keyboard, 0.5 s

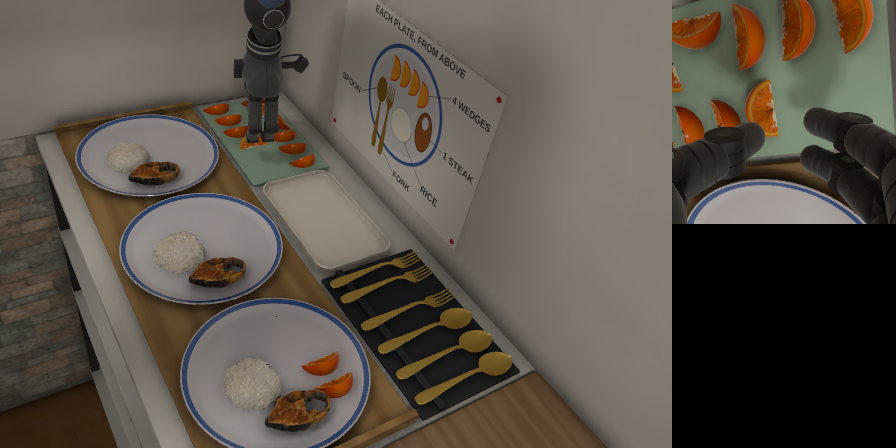R -72 693 1058, -5 98 17, 25 18 -95, 27, tips 0 -26 176, 15 24 178, -15 24 178. Base. Camera 771, 8 66 75, 99 -12 0

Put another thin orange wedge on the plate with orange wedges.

> a9 f22 w31 q10 x1
